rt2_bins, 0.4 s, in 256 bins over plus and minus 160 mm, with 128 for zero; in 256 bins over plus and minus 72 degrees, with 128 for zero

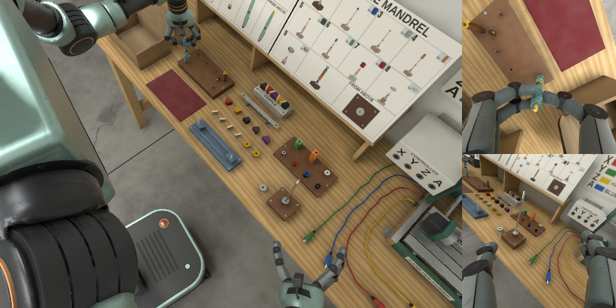R 408 -351 194, 75 55 -36, 66 -65 38, 126, tips 0 -75 146, 12 74 147, -12 74 147. L 507 427 113, 3 -2 -100, -90 43 -4, 5, tips 0 12 129, 12 -10 130, -12 -10 131. Base. Camera 170 -336 927, 27 35 -90, 84 -54 4

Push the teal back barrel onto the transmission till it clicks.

0 128 128 128 128 128 128 0 128 128 128 128 128 128 128 128 128 128 128 129 128 128 128 236 128 133 130 128 123 129 128 123 129 128 128 128
